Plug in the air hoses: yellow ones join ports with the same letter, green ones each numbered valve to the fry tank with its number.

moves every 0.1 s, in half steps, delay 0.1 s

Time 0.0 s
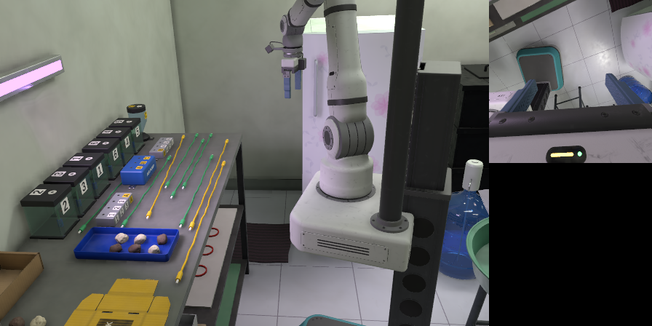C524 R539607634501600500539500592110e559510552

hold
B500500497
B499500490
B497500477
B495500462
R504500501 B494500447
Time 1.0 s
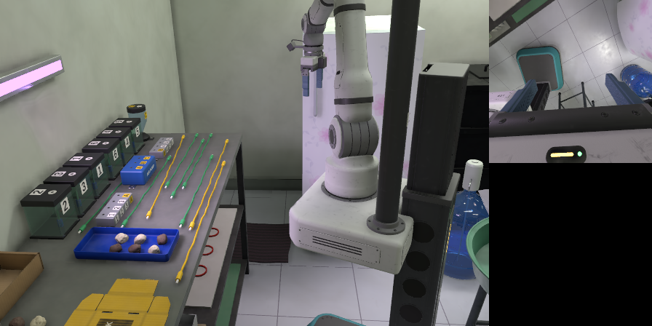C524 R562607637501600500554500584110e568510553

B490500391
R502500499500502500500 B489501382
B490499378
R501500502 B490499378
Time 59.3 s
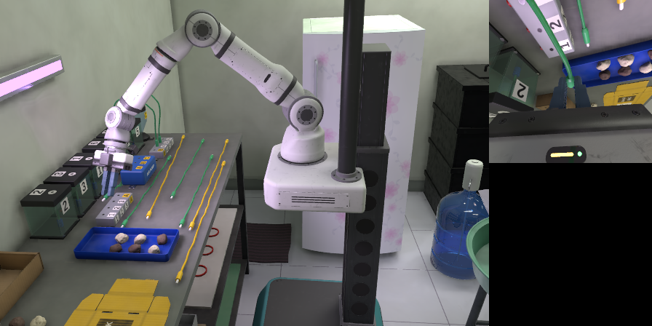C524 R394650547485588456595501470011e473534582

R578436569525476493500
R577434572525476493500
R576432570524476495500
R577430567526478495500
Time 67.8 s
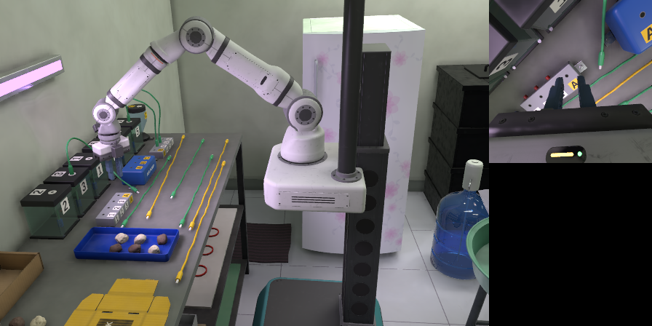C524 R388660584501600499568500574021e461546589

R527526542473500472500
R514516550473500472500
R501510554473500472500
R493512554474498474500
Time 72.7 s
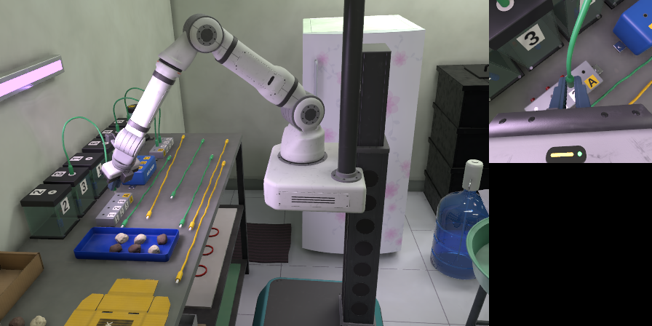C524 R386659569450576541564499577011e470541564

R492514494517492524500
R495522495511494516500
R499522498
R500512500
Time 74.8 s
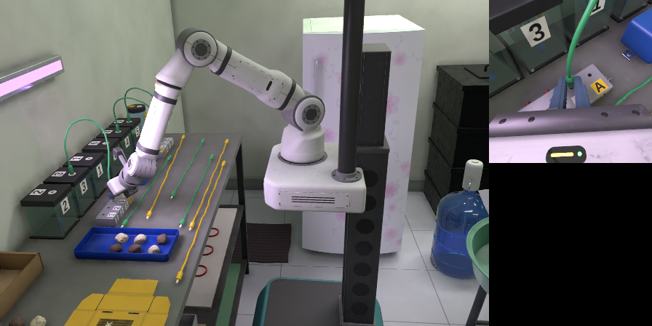C524 R385667569439564546560499580011e465549559

R498534501496500495500
R498536501496500495500
R498538501
R498536501
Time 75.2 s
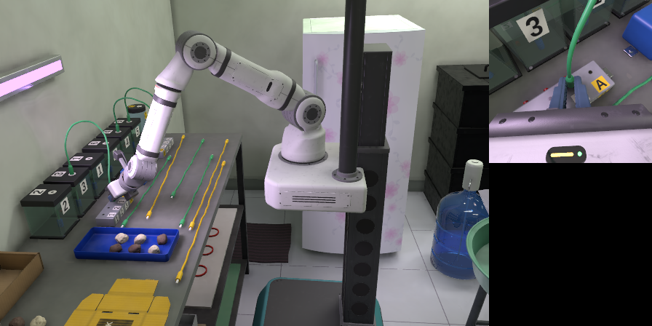C524 R385669569439565546560499580012e464551559

hold
hold
R498522501498498494500
R500510500499498496500
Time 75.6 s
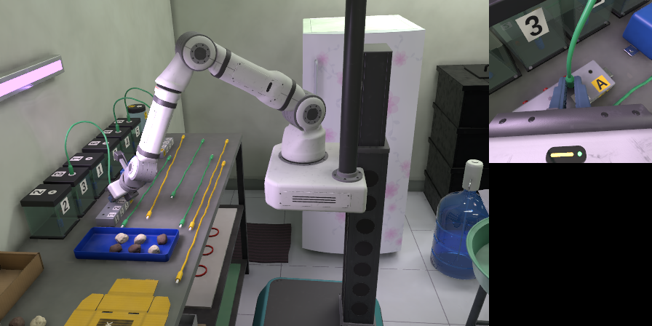C524 R385669569439564547560500580011e464552559

R500502500499498498500
R500496500502500499500
hold
R500494500
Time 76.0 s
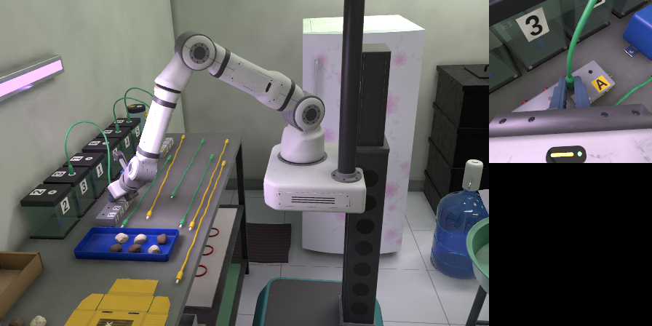C524 R385669569439564547560499580011e464551559

R500494500501500502500
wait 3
R500494500501500502510
hold
hold
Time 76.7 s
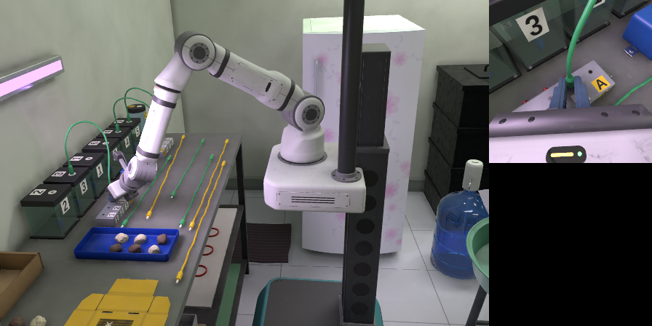C524 R384669569439564547560499580012e464551559

hold
hold
hold
R507494496
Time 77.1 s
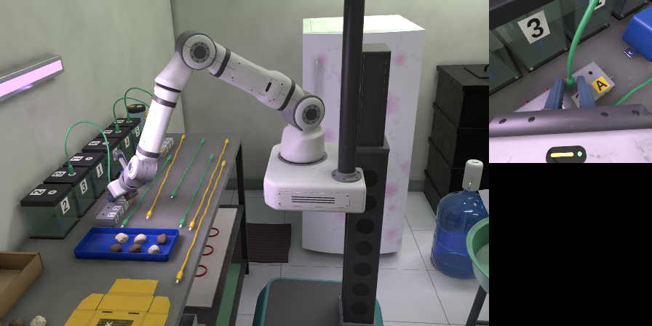C524 R384669569439564547560499580021e464551559

R519478486
R526466480495498495500
R526462482487496485500
R519470493480492474500
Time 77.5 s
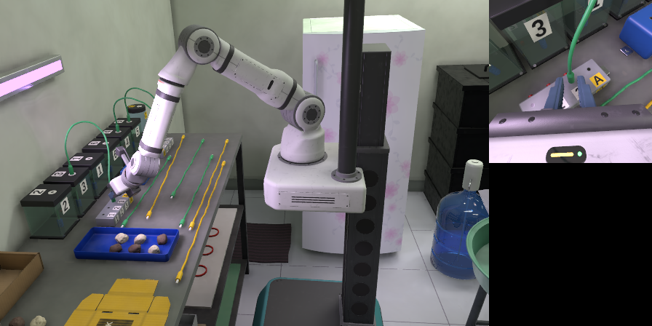C524 R389663565441568544559500581021e469544559

R512482505479490469500
R509492516478486467500
R512498521479482469500
R519502530481480468500
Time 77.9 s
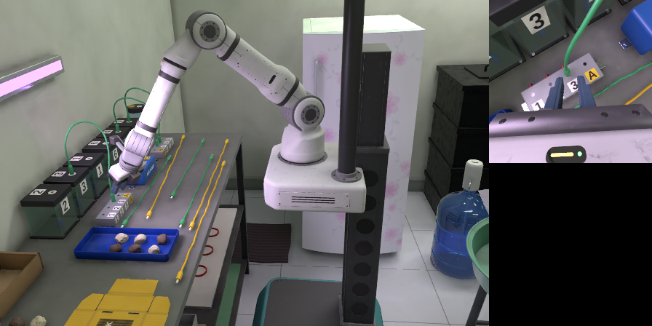C524 R391661567453583530553499585021e472538566

R527504536483476469500
R533506543485472471500
R541508549488470472500
R544510554490468472500
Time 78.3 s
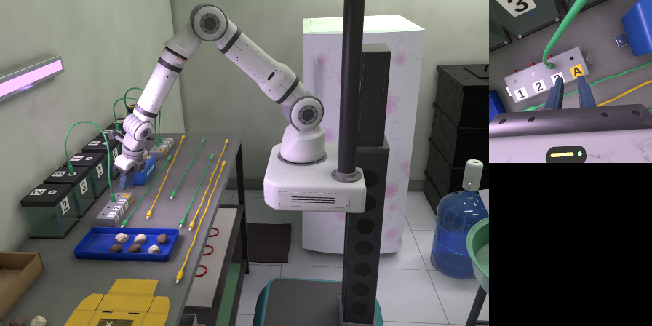C524 R397662576469594512536500593021e473534579

R546510558492468473500
R544510560493466475500
R545510564495466474500
R544510568497464474500
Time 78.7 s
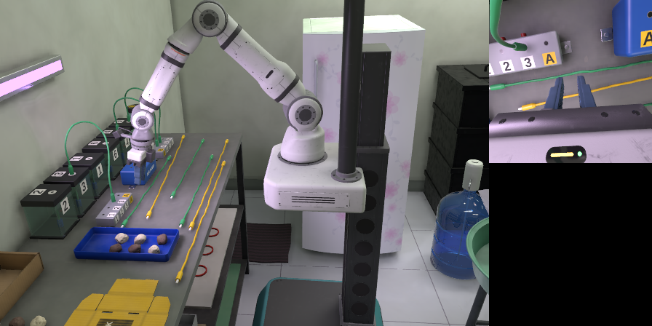C524 R405663587482598503517500599021e474533586

R546510572499464475500
R545510577500464477500
R543510579502464477500
R542510584504464476500
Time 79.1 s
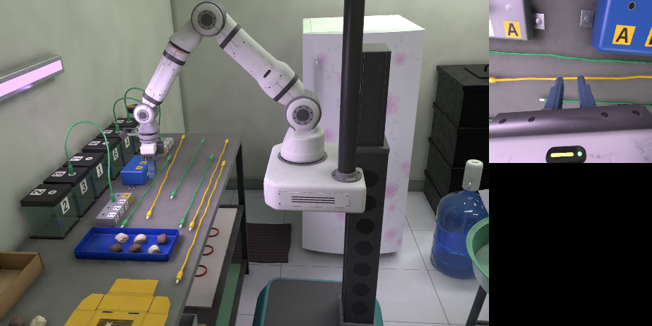C524 R415666604501600500489500599021e472534598

R541510584506464477500
R541508586507466479500
R540508589507466479500
R538508591509464479500
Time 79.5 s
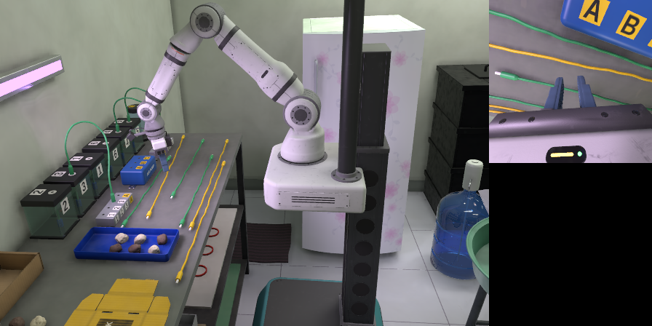C524 R423667621515599506465500594021e471537606

R536508592510464478500
R536506592511464480500
R535506592513464482500
R533506595514464484500
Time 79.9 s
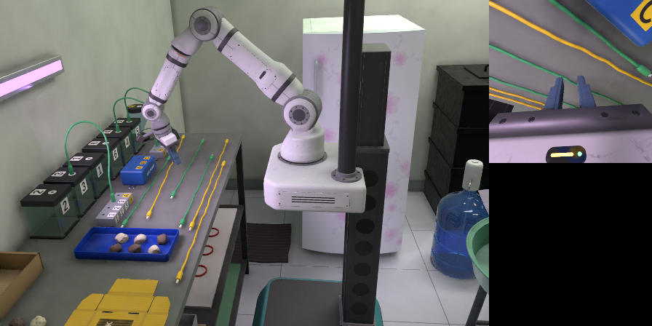C524 R430669640526595517443500582021e470540612

R533506595516464483500
R531506595516464483500
R529504596517464485500
R527502596517464487500
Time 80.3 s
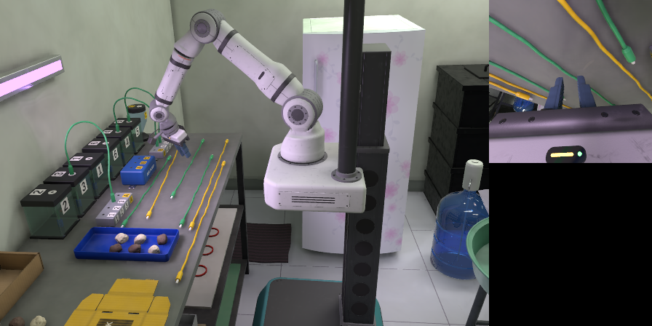C524 R436670659530589534424501565021e470543619

R527498596518464489500
R525496595520464490500
R520494594520464490500
R519492595521464492500
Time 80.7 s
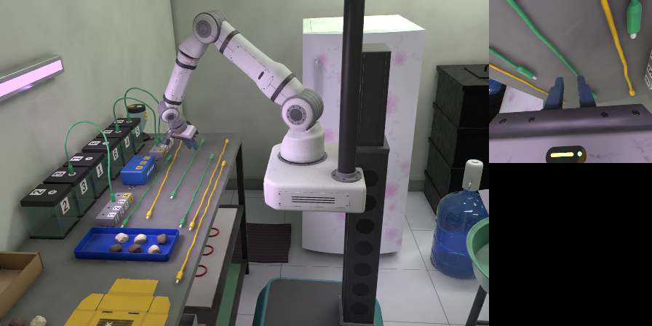C524 R440670678526582551410500544021e472544625

R517490595519462493500
R516492593519464495500
R513496588517466495500
R509506576514474498500
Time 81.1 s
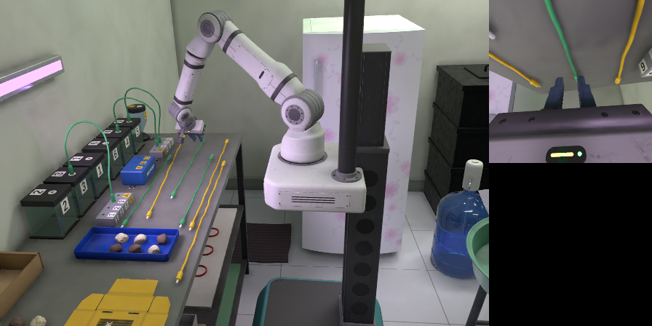C524 R443668697514574566402500521021e475545633

R506516557510482499500
R504518534506490500500
R502510514
hold
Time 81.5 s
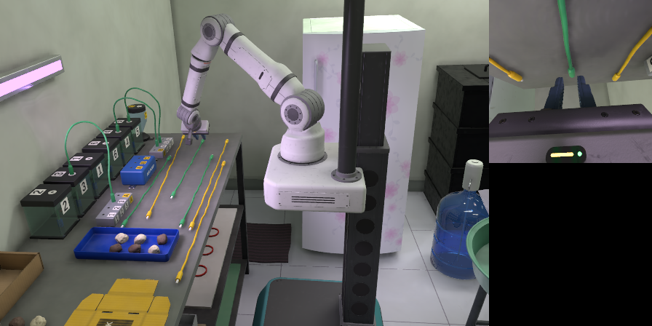C524 R444671705509571570401500512021e476548638

hold
hold
R499512513
R498524523500498500500
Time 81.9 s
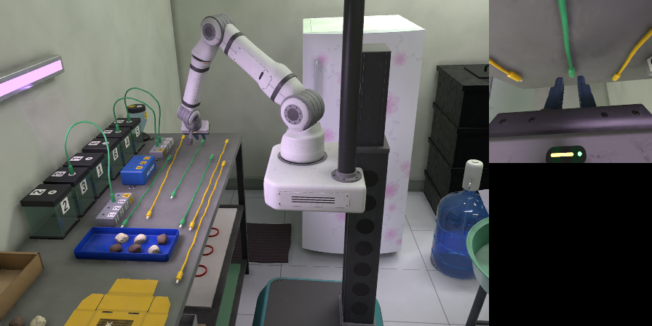C524 R444672706509571570401500512021e476549638

R500530529
R501524525500498500500
R503516518
R502514514
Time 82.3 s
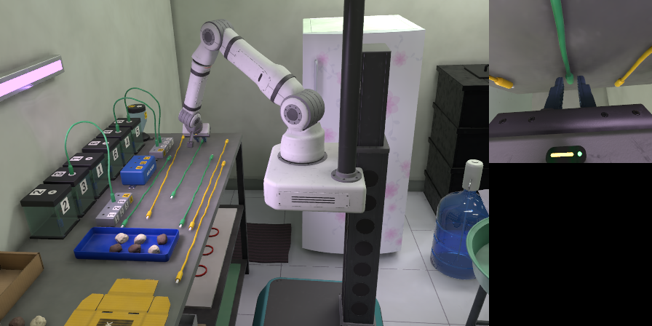C524 R444677710508571570401500511021e475553642

hold
hold
hold
R501502502500500500479
hold
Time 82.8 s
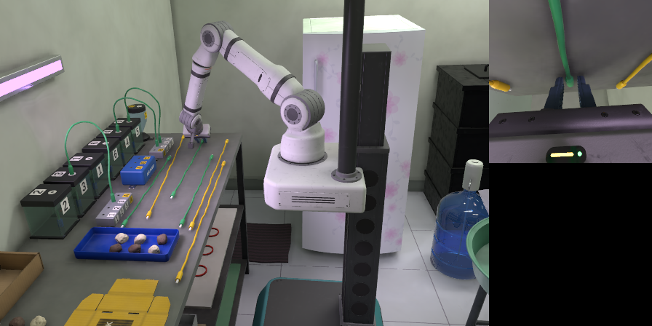C524 R444678712508571570401500511021e475554643

hold
hold
hold
hold
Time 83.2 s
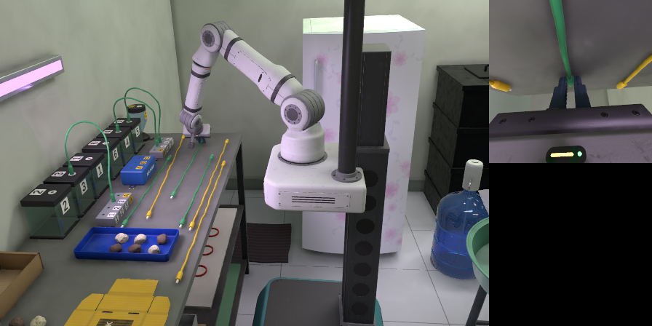C524 R444678712508571570401500511011e475554643

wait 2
R498478492498504501500
R496454480494508502500
R492442457485518504500
R490448434476524505500
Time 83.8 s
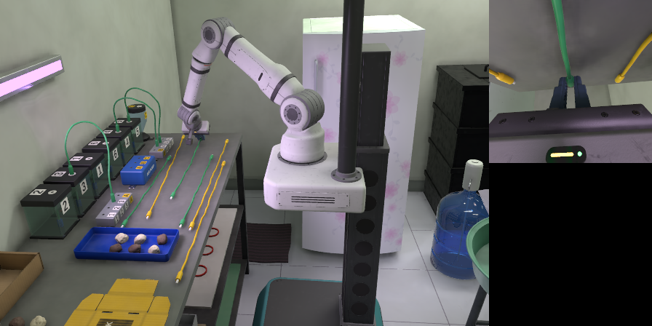C524 R444671708511574567401499517011e477548639

R482462422473528506500
R480470416471530508500
R475476413470530511500
R473478412470528513500
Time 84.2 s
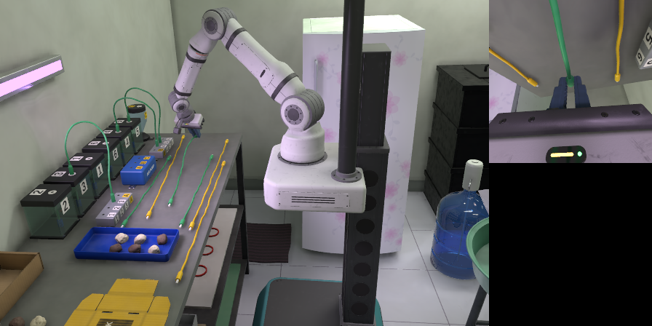C524 R440664692518585549407499536011e478541631

R471480413470528513500
R468480416469528515500
R464482417469528517500
R461482420472526518500
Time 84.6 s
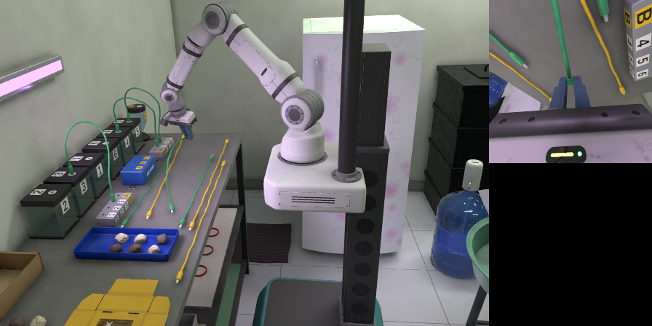C524 R434660675517595527416500554011e480537626

R455480423473526520500
R453480428473526522500
R450478433473526522500
R447478436476526524500
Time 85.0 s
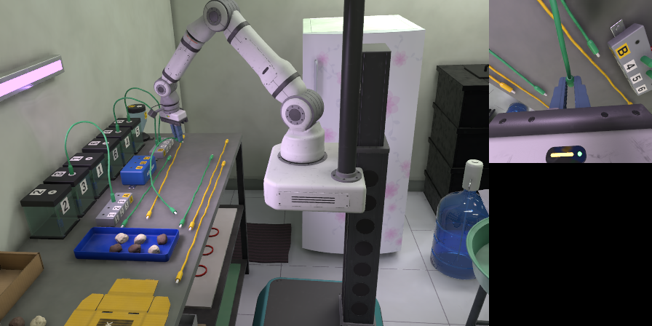C524 R425656660506600508427499568011e481534623

R441476440476526524500
R440476442478526525500
R437476447479526527500
R436474450481526528500
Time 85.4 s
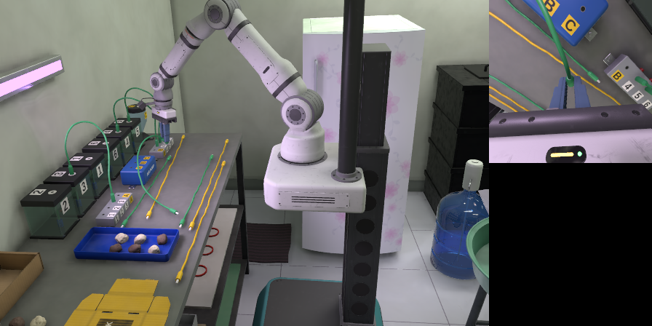C524 R413651649490599493440500580011e482532621

R434472452481526528500
R431472453483526530500
R425470457483526530500
R423468462486524531500
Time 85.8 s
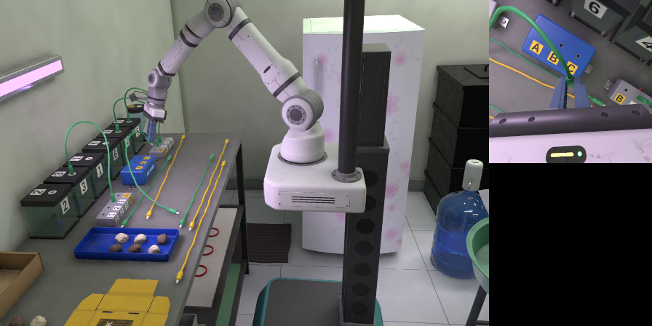C524 R399646639469594485456500590011e482531618

R420466469488526530500
R418466475488526530500
R415466485490528532500
R412466496492528531500
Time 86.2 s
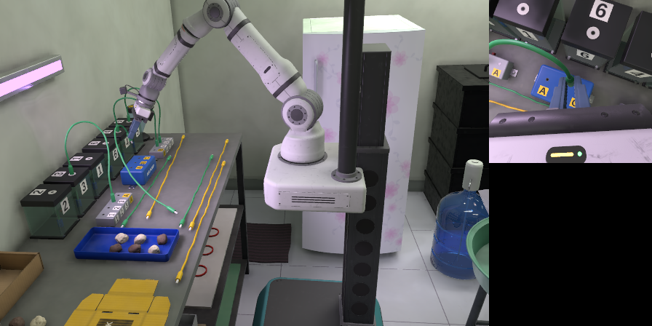C524 R383640634447584485473500596011e480531615

R412468511494528529500
R414472520496524524500
R430488524497520520500
R448500523500514515500
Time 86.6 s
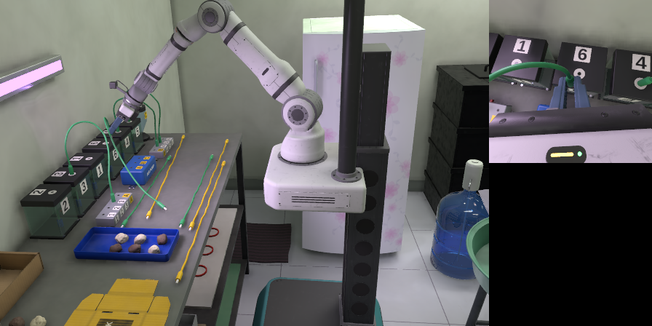C524 R366635636432573493490500600011e476535615

R471514516500510508500
R486518508
R494514502
hold
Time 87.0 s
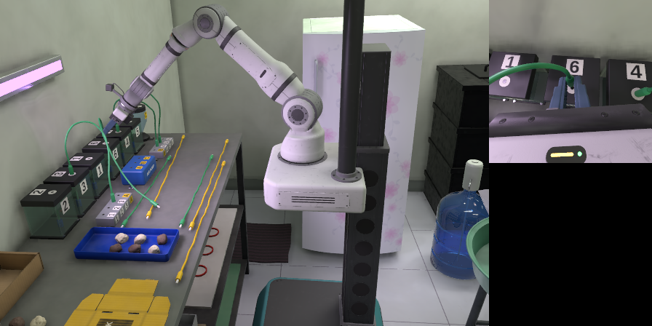C524 R362638638429571496494500600011e472539615

hold
R502500499
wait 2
R502506501499500502500
R503512503
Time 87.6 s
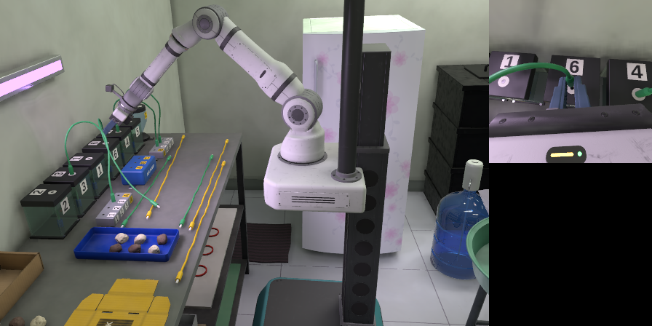C524 R362638638429571496494500600011e472539616

R503514503
R502512501
R502512499
R502516499
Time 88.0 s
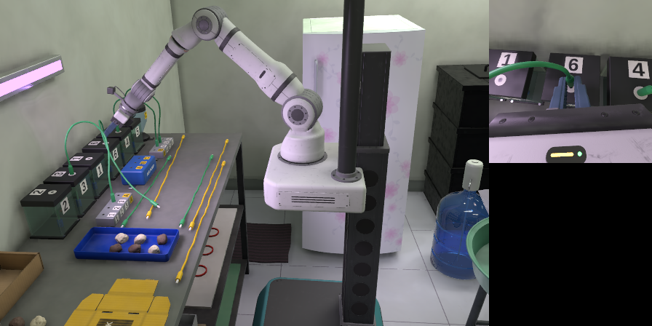C524 R362640639429570496494500600011e472540616

R500522500499500498500
R500530500499500496500
R500540500500500494500
R498548501500500492500
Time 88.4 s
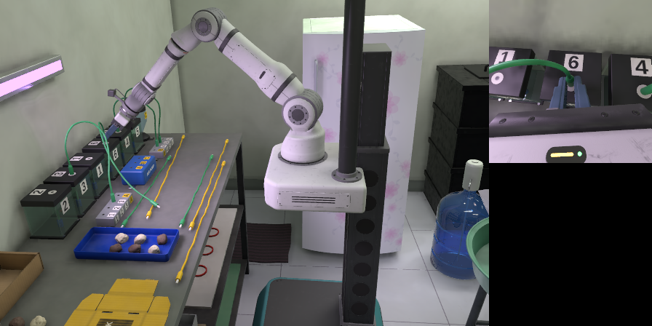C524 R362643639429570496494500600011e470542617

R498550501
R498552501
hold
R500540500
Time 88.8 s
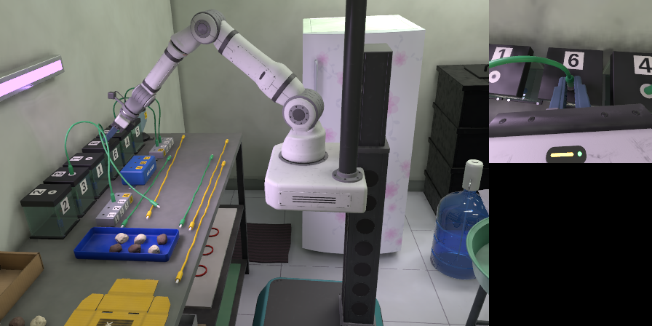C524 R362645639429570495494500600011e469543617

R500528500500502494500
R500514500499502498500
R502504499
R502496501500500500500
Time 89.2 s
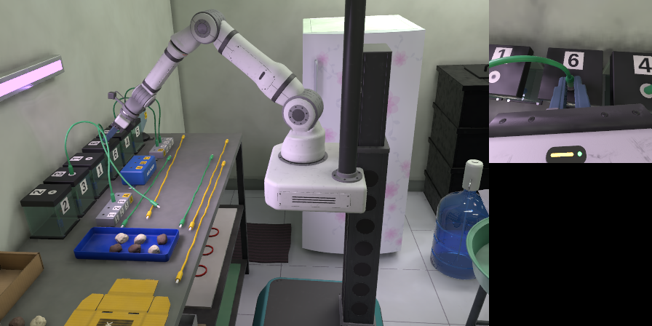C524 R362645639428570496495500600011e470542617

hold
hold
hold
R502494501501500502510
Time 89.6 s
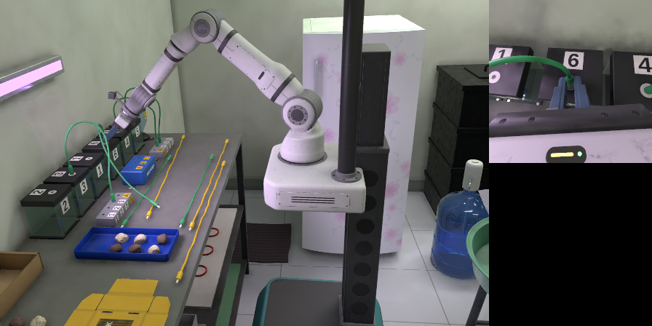C524 R362645639429570496494501600011e470542617

hold
R502496499500500500500
hold
R506494500
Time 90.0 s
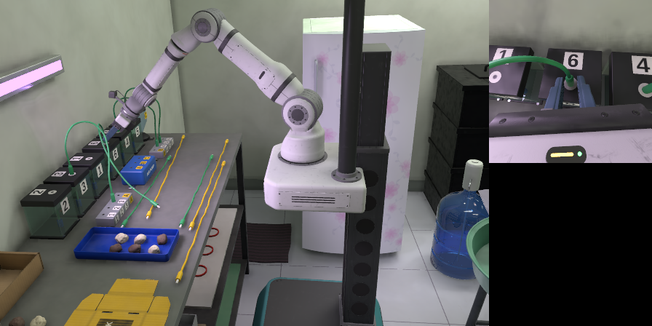C524 R362644639428570496494500600021e470542617

R521476500
R538470495501498496500
R553480481502494485500
R561508466503494472500
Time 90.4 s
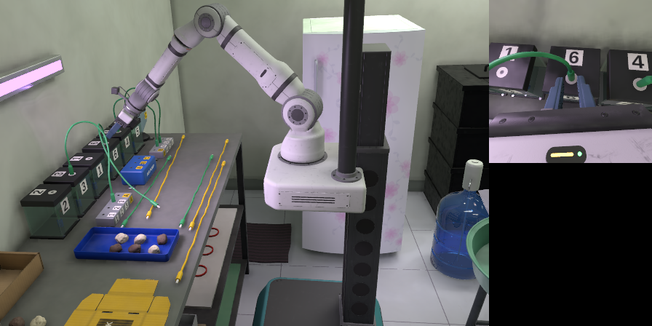C524 R369640638431572495493500600021e475536615

R562532455502496464500
R564546448501502460500
R565550444503508458500
R567544442501512460500
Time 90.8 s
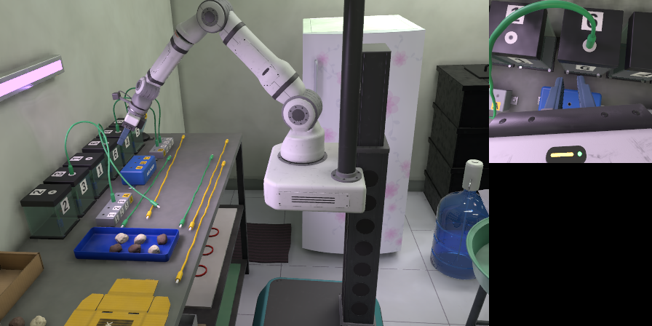C524 R382647628452588496493500600021e476533610

R564540438500516463500
R559534436498520463500
R552530433498524463500
R545524431498526465500
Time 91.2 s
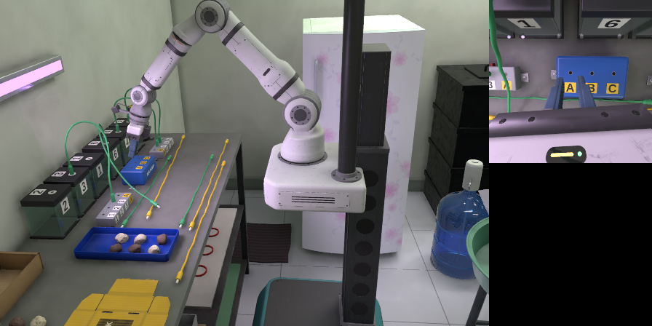C524 R394654615475597501506501600021e475533602

R540522430497526468500
R537522427495526468500
R536524423491526469500
R536526421489526470500
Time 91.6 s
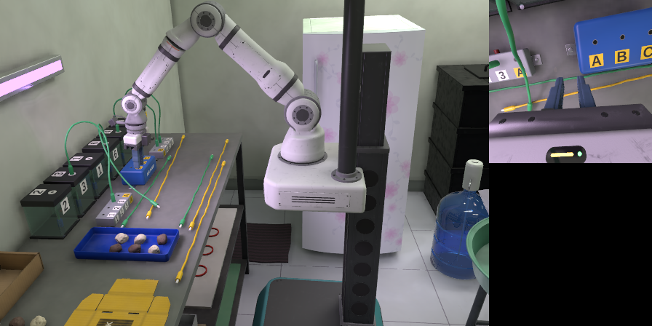C524 R401659601497600501524500597021e471536595

R536524421490528472500
R536520421488528472500
R533516420486528473500
R532512422486526473500
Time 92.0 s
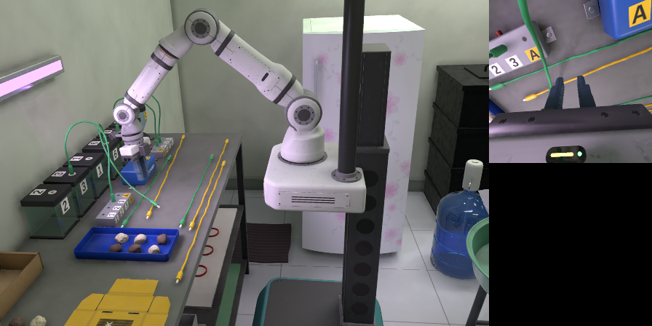C524 R409663585516598492543500590021e467540590

R528512423485526475500
R526518437486522481500
R520528459490514488500
R510526478496506493500
